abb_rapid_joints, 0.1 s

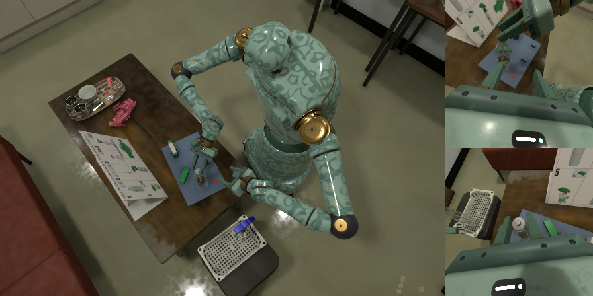R joints 94 20 -101 114 41 -76 -79, 555 49 710, 63 42 -66, 55 -84 -1, 32. L joints 75 74 -85 134 -114 24 -19, 453 142 732, 32 -76 -57, -92 -38 0, 62. Torso joints 122. Base. Camera 632 549 1866, -17 -42 -89, -89 45 -4
T_ROB_R: MoveAbsJ [93.5,20.1,-101.4,114.1,41.0,-76.2,-79.2], vmax, fine, tool0;
T_ROB_R: g_MoveTo 31.6;
T_ROB_L: MoveAbsJ [74.5,74.5,-84.6,134.3,-114.0,24.3,-18.6], vmax, fine, tool0;
T_ROB_L: g_MoveTo 62.4;
Set_torso [122.4];
Set_base [0.0,0.0,0.0];

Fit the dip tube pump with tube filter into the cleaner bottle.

T_ROB_R: MoveAbsJ [93.6,20.0,-101.5,114.0,41.2,-76.2,-79.3], vmax, fine, tool0;
